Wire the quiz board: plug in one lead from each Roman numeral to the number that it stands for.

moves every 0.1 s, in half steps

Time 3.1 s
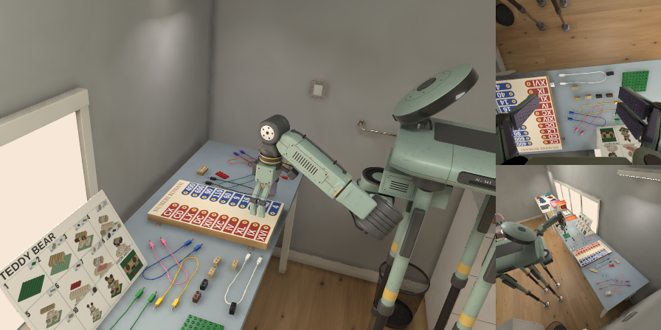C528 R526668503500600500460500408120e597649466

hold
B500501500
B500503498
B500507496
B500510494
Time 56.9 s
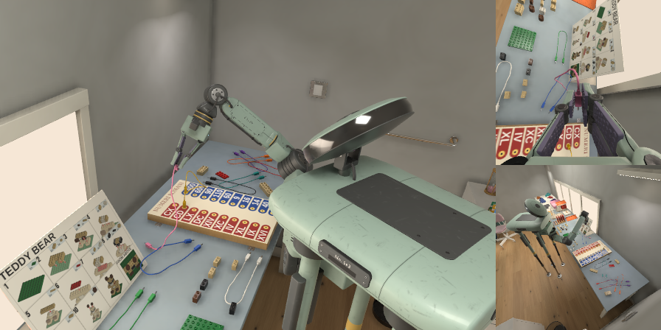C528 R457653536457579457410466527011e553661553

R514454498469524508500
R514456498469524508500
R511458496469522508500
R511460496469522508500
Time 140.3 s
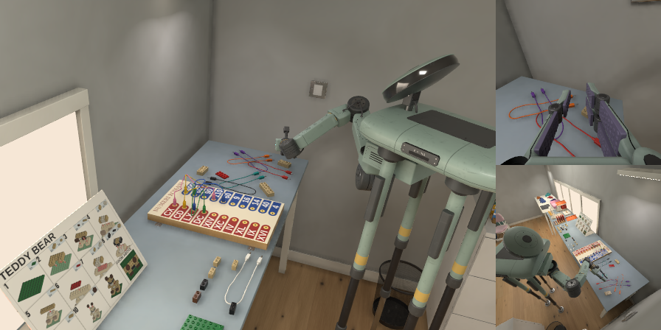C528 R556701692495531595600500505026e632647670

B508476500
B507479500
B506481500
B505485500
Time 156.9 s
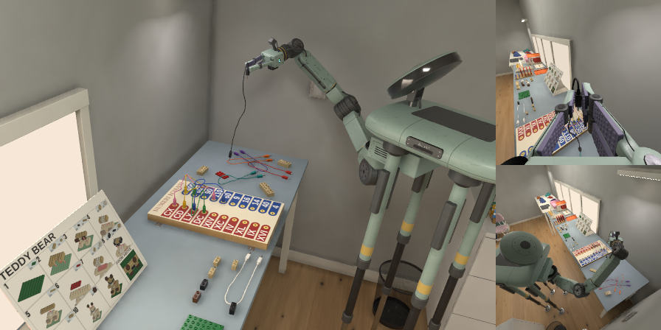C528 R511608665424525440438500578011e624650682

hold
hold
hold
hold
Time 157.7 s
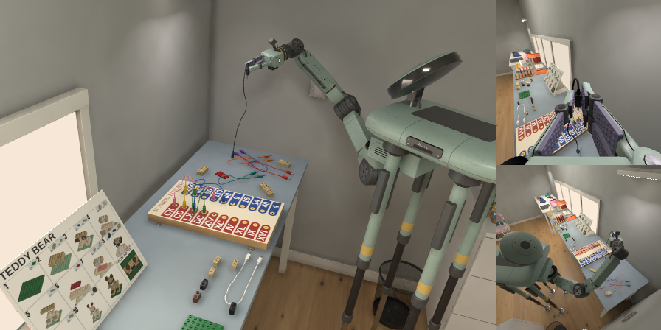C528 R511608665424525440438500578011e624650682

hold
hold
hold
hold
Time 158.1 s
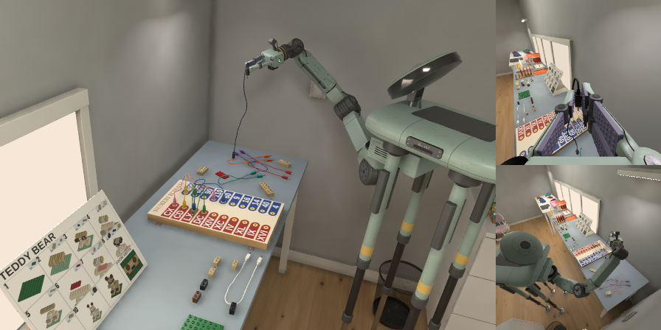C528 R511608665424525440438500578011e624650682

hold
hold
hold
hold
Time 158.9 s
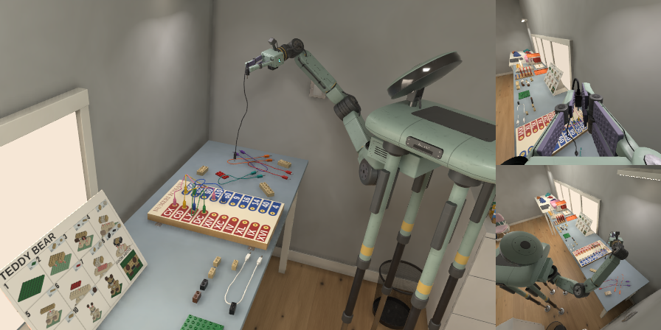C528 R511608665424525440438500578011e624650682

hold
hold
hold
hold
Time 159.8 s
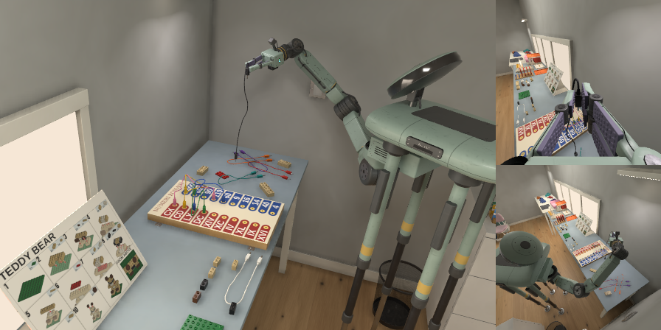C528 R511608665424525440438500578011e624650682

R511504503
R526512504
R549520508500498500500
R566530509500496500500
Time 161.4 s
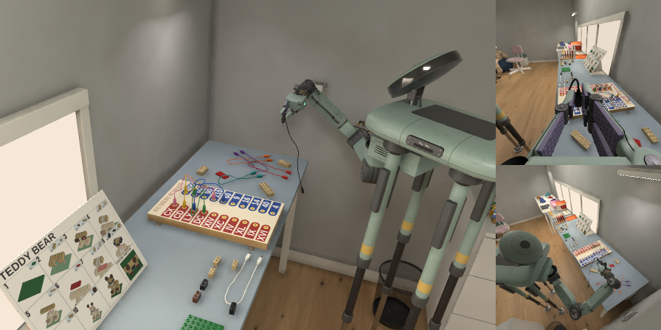C528 R552659661457526414411500545011e649693691

R473562406500484500500
R472556402500484500500e474532498
R472550402502484499500
R471550400500484500500
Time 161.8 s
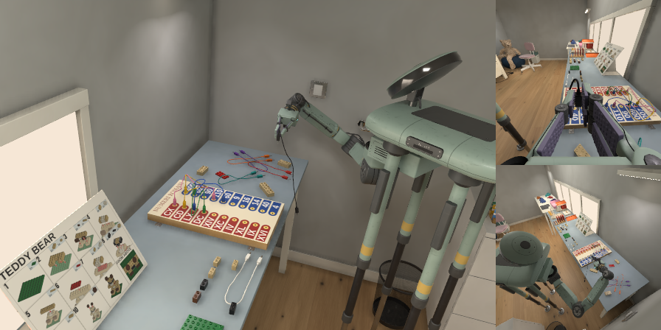C528 R546670640467526409406500534011e644701690

R471550400500484500500
R472550402500484500500
R471552400500482500500
R470552403500484500500
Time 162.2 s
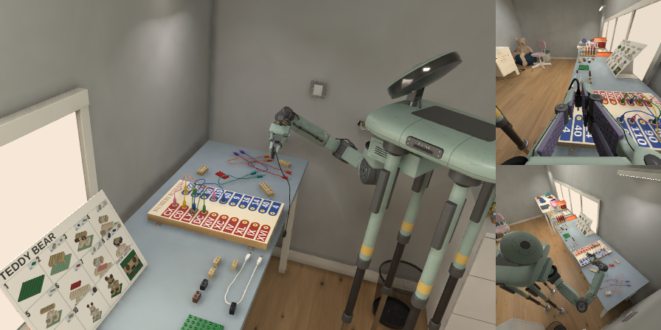C528 R540681619479526406402500521011e633707688

R470560405500484500500
R475566412500484500500e447524483
R478578423500484500500
R480590437500486500500
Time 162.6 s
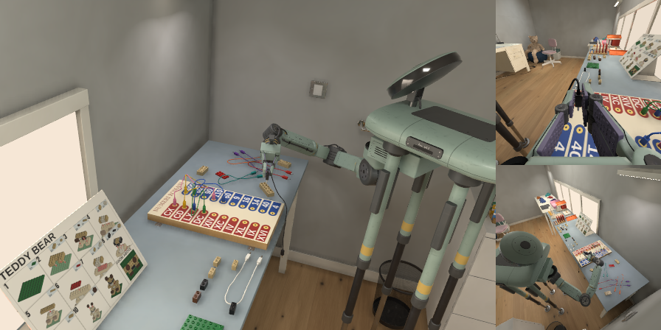C528 R534696601491526404400500509011e621713684

R486592461500490500500
R494594481500492500500
R498582494
R500570500502498499500
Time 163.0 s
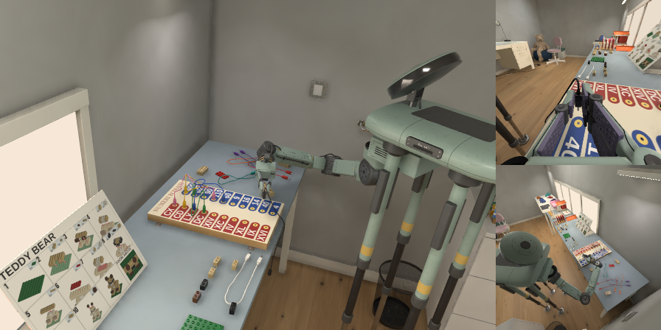C528 R533715597496525403400500505011e619724680

R501554502
R501538502
R500522500
R500510500
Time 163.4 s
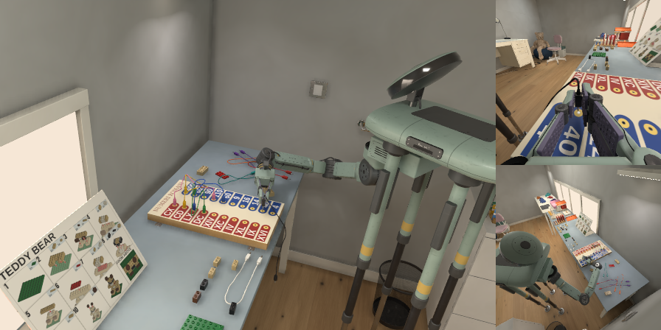C528 R533722597496526404400500504011e620727678

hold
hold
hold
hold
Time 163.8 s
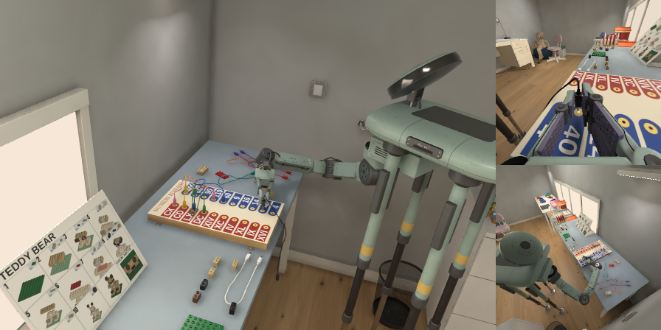C528 R533722597496526404400500504011e621728678

hold
R500502500498500501500
R497504499496500501500
R497508499
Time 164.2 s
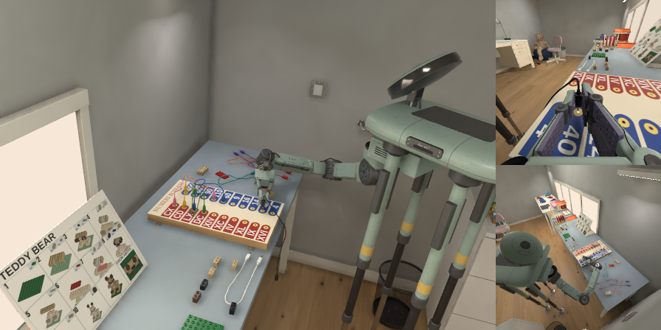C528 R533723597496525403400500504011e621728677

R497510499
R500512500
R500512500
R500512500
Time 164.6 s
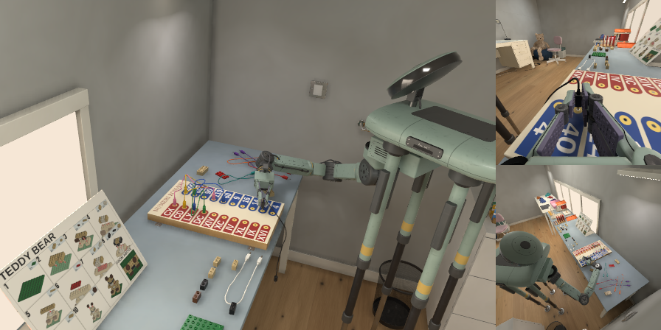C528 R533725597496524403400500504011e621730677

R500512500
R500514500502500499500
R499516498504500499500
R499516498
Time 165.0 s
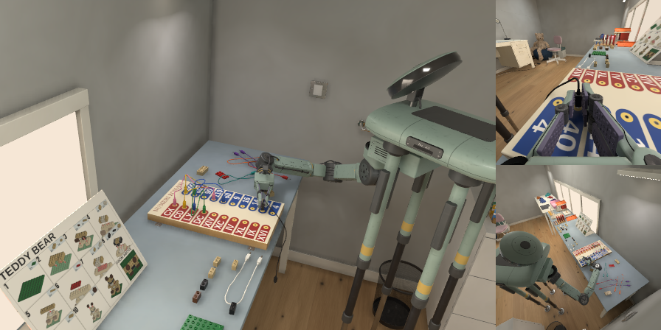C528 R533727597496525403400500504011e621731676

R499516498506500500500
R499520498
R499520498e499492504
R499522498506500498500e499492504
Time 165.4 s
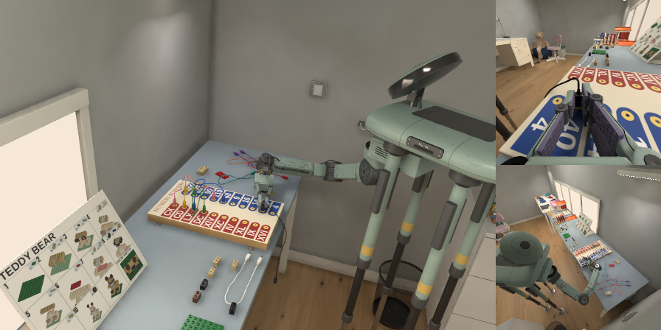C528 R533728597496525403400500504011e621730677

R499528498508500498500
R499532498
R499536496510498497500
R498502501500500500500
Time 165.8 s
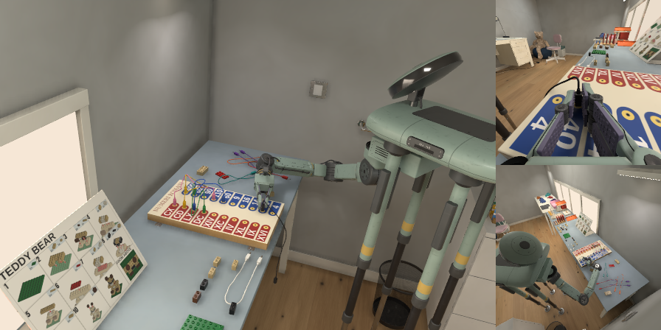C528 R533729597496525403400499504011e622730677

R498502501501500497500
hold
hold
hold
hold
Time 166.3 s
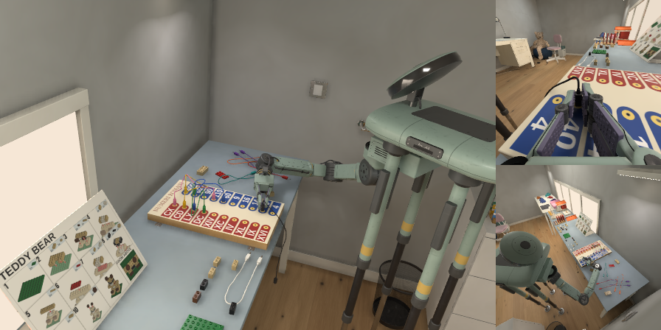C528 R533729597496526403400500504011e621730677

R500502500502500499500
hold
hold
R500502500502500499515
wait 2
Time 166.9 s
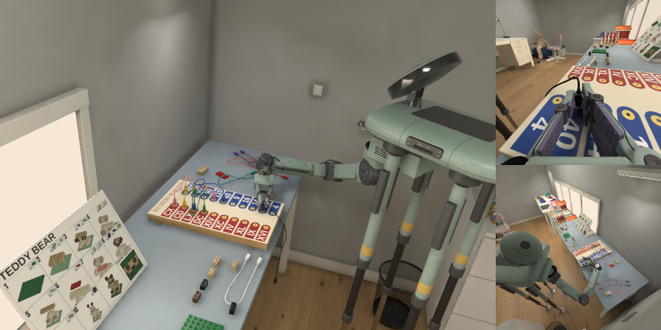C528 R533729597496526404400500504015e621730677

R498502501
hold
hold
R504496505500502500500
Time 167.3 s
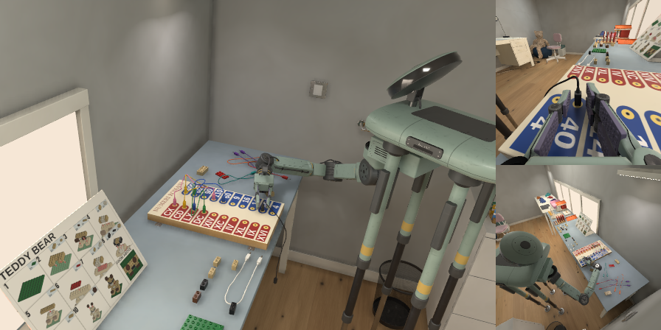C528 R532729597496527404400501504026e621730677

R507490515500510500500
R514480531501520502500
R525470547501530502500
R547466548500532500500
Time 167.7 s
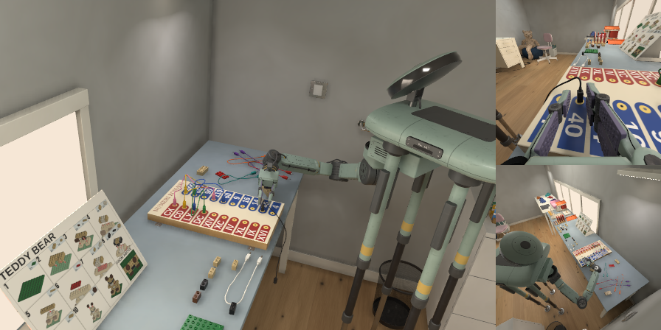C528 R535725603483527405402500518026e632730679

R573470538500524500500
R594478525500516500500
R606484511e619504484
R613490498500502500514
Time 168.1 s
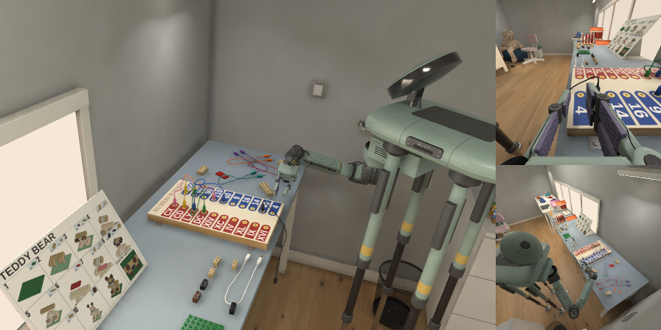C528 R554720608470527409405500531026e657731678

R615494493
R613508492500500500500
R607528494
R589558495499500498500
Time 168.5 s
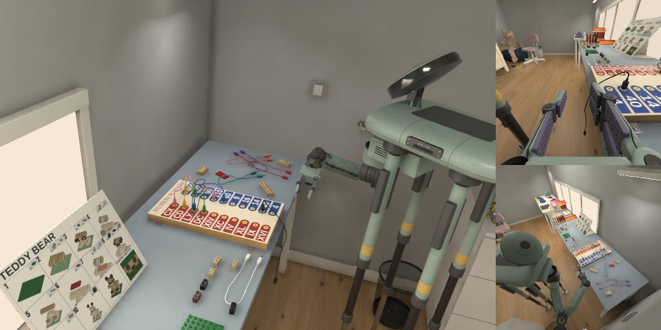C528 R577722607468527409406499533040e683734666

R560586498499500498500
R534606500500500500500
R515616502502502499500
R504614501
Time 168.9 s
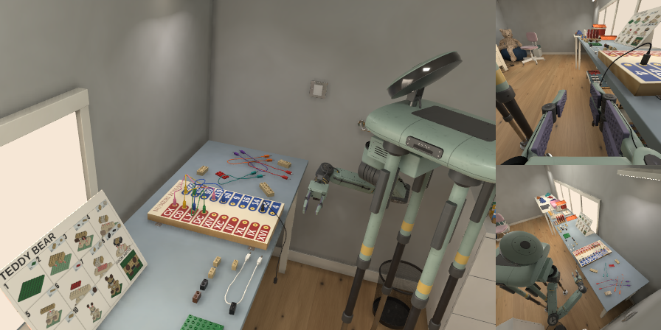C528 R586742607466526410407499536040e696739651

R501618502501502497500
R499614503502504499500e502520472
R499614503502504499500e500524473
R496614499502504499500e493524479
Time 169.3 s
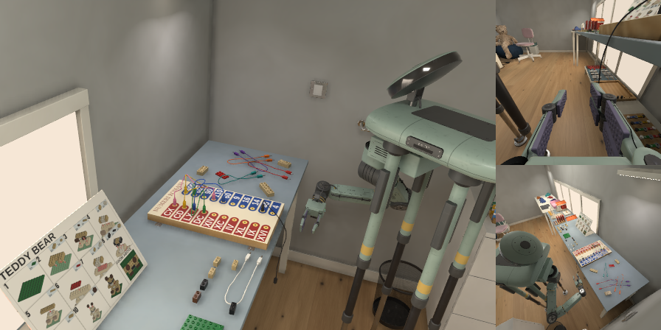C528 R586766607463526411407500538040e697743645

R491614499502504499500e486526481
R481610493502506499500e478532482
R467604483502508499500e467538483
R457590476504510499500e463538482
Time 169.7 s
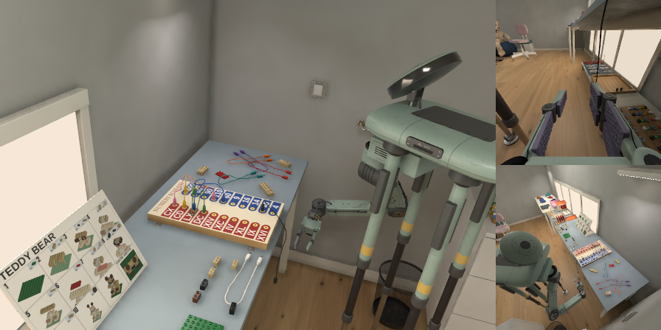C528 R582790605460526412409500542040e692750641

R447568472504510499500e463536482
R452544475502510499500
R462532478502508499500
R477520486
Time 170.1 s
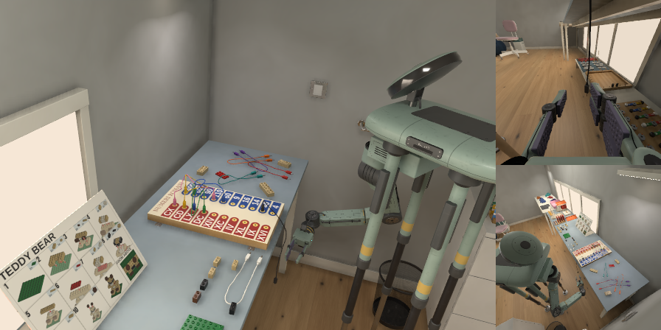C528 R572801600454526415412499547040e685757637

R487510493
R493504498500502500500
hold
hold
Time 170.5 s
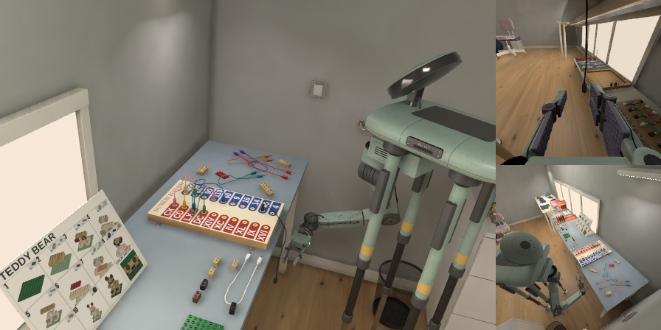C528 R570803599453527416412499548040e683758637

hold
R483512480500504500492
R465526461499506498500e477520480
R452536448497508499500e466528473
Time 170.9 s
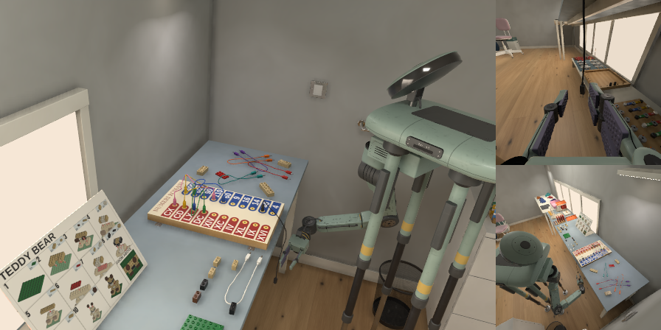C528 R565806593451527417414500551033e681760635

R450538447498510501500e466528471
R461530456500508500500e473522479
R471520469e481514485
R484510484
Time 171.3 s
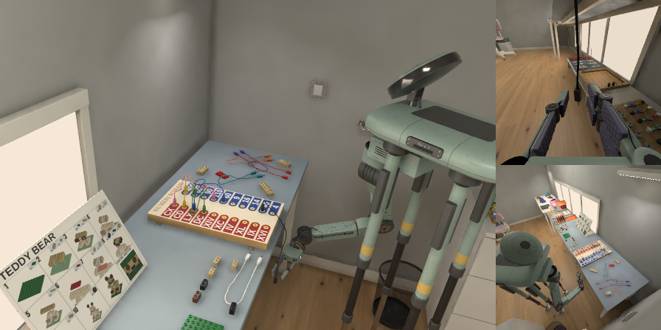C528 R557812585448526419416500554032e675765630

R494504495500502500500
hold
hold
hold
R498500492502500499494
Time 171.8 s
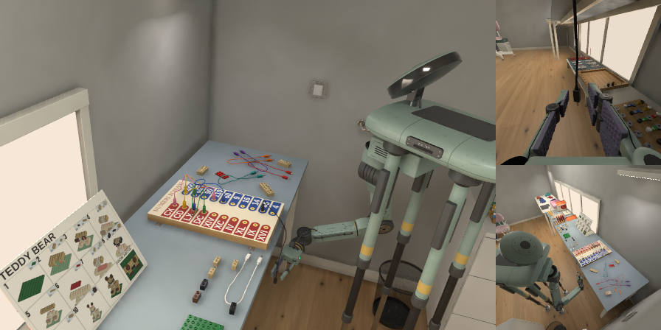C528 R557812585447526419417500555032e674765630

R493498485502500499490
R493498485
R497500490
hold
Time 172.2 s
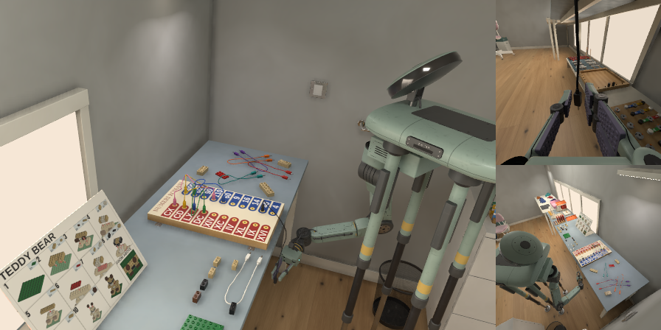C528 R556812582447526420417500555022e674765630

hold
R500500500500500500478
hold
hold
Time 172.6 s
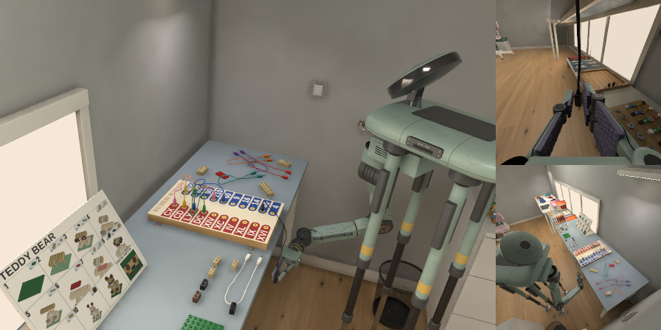C528 R556812582447526419417500555013e674765630

hold
hold
hold
hold
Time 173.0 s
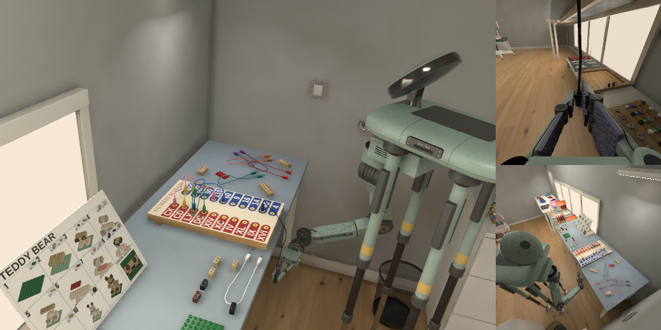C528 R556812582447526419417500555012e674765630

hold
hold
hold
R509492508500498500500
R517484516501496502500
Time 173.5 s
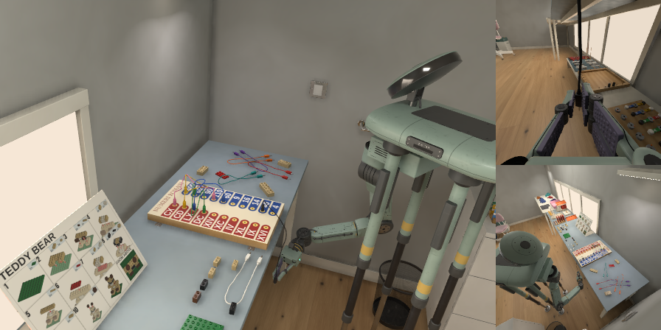C528 R557812583447526419416500555011e674765631

R531472526501492502500e521486514
R542464535498490501500e529482518
R557452547498486501500e537472526
R565442555498484501500e541464531
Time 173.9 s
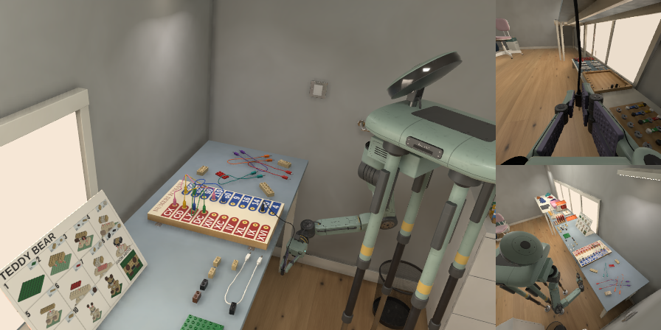C528 R566804590453526416413499549011e680760635

R568434556498484501500e541460531
R565428555498484501500e537460532
R557418547498484501500e534462529
R550408541498486501500e531462526
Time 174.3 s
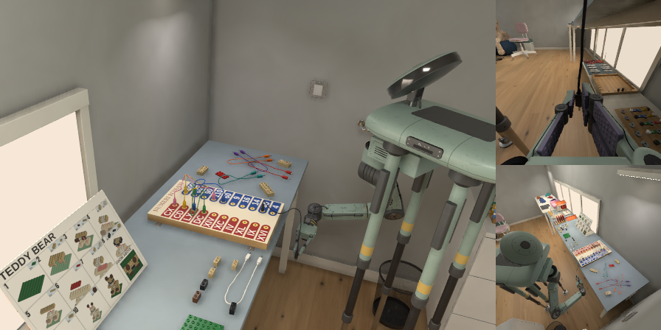C528 R579789601462526411408499539011e689752641

R539402530e529464520
R528394523498496501500e529464518
R517392514498496501500e518472517
R509386508e508476520
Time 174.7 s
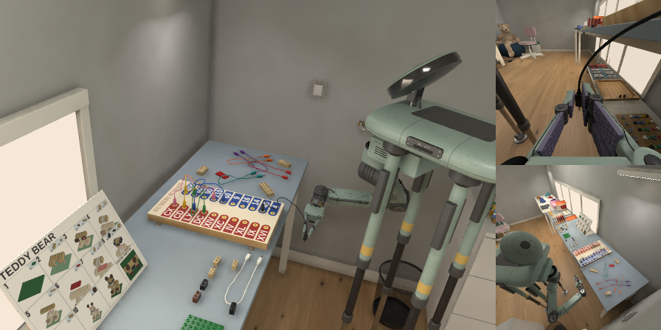C528 R585770606466526410406499535011e695744646

R503388501497498499500e500482521
R500388500498498501500e493484523
R500384500498498501500e488484529
R497388499498498501500e484484534
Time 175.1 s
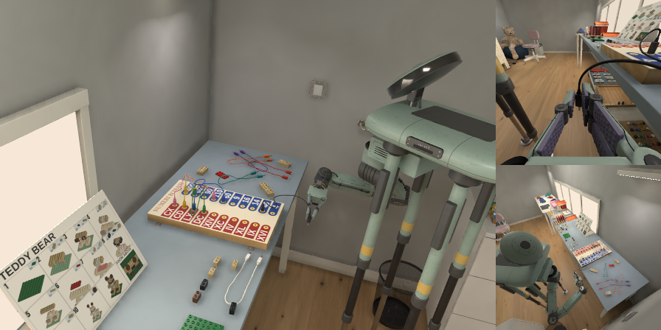C528 R586743607468527409406500533011e695740651

R495388497498498501500
R491388497
R479390492496498501500
R464394484496498501500
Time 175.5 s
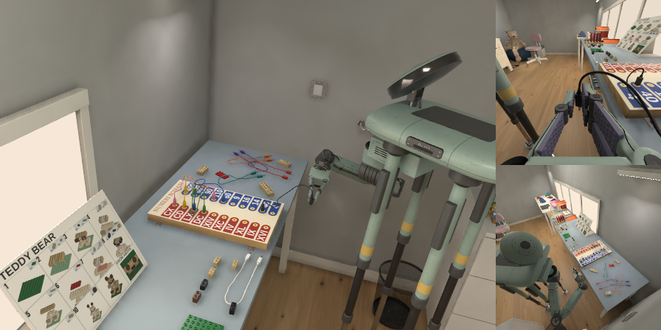C528 R584719606469527409405500532011e688734662

R444410474496496501500
R425426467496496501500
R410446461496496501500
R403462459
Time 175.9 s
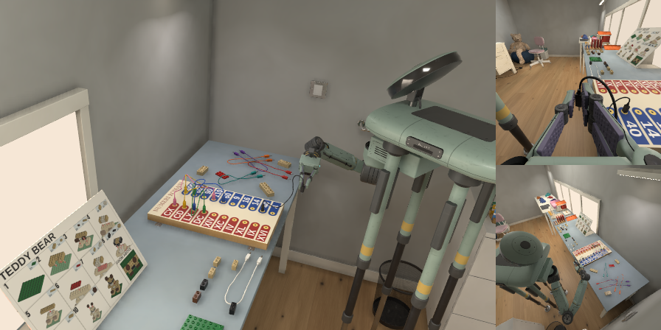C528 R570704599474527407404500527011e665726679

R398474456498498501500
R394480456498498501500
R394482456498498501500
R393484454498498501500e378464505
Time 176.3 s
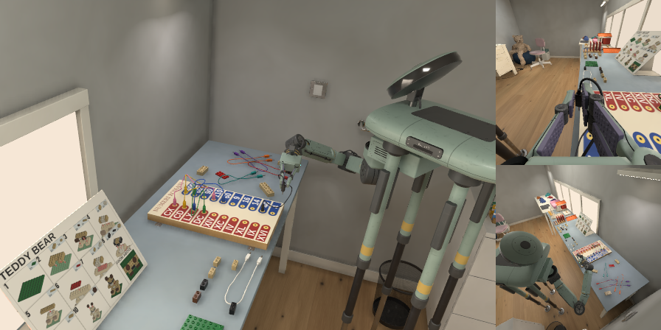C528 R549699590477526406403500524011e637719685

R396486455498498501500
R396490455
R396504455499498503500
R401522458
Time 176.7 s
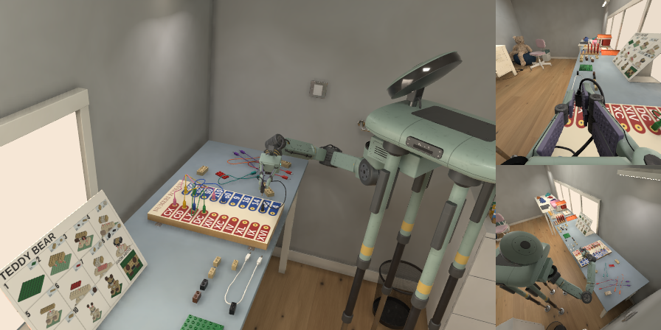C528 R528697581480526406402500521011e613713682

R420556466500500500500
R447582479
R474590489
R491584497
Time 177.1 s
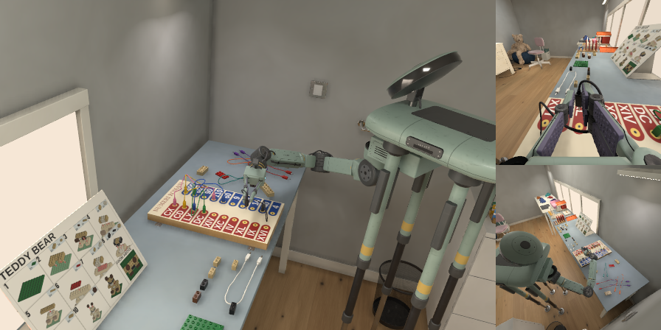C528 R516712575480525405402500520011e604719676

R498562501
R500542500
R500526500
R498514501
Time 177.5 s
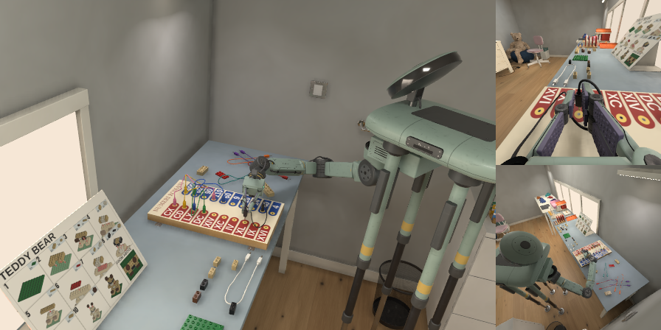C528 R516721575480526405402500521011e607725674

hold
R500502500
hold
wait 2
R499504498499500496500
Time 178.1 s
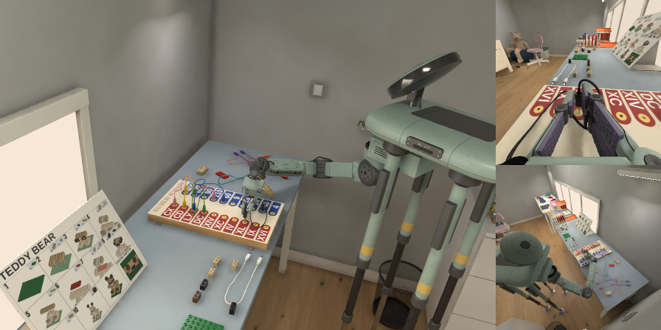C528 R516722575480526406402500521011e607725674

R499508498498500492500
R499512498
R499512498501500496500
R499512498
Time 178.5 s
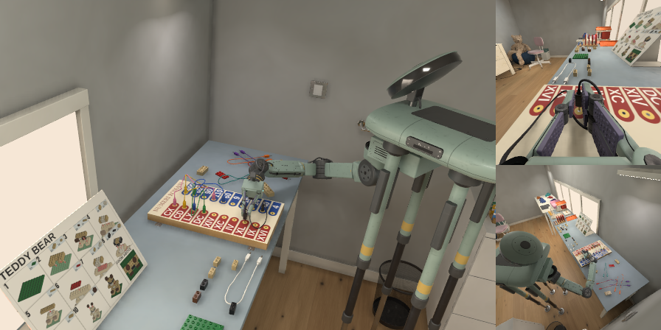C528 R515724575481526405402504521011e606726673

R500512500
R500512500
R500514500
R499516498504500499500
